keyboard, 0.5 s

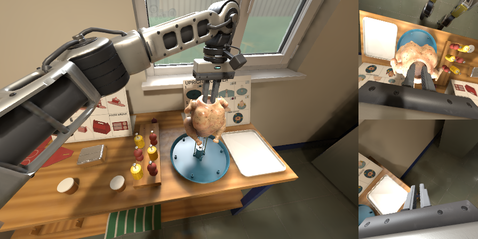R 563 283 212, 33 79 51, 84 0 -54, 10. L 99 222 356, 0 100 -8, -99 -1 -14, 17. Base. Head 6 41. Camera 556, 0 66 75, 100 0 0

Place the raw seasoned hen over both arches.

L> r1 k6 e1 z9
